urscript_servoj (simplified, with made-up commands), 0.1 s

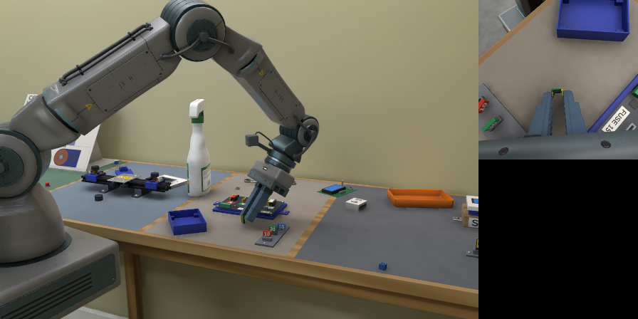R joints 44 51 22 86 -13 81 13, 458 -225 25, -48 31 -82, 53 85 1, 12. Torso joints 408. Base. Camera -357 -737 382, 81 53 -23, 55 -84 -1
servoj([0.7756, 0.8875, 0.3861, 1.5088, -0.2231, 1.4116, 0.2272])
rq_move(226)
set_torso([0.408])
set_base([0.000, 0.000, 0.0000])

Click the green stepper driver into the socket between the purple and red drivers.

servoj([0.7594, 0.9454, 0.3765, 1.4353, -0.2138, 1.5102, 0.2233])
rq_move(254)
set_base([0.000, 0.000, -0.0001])
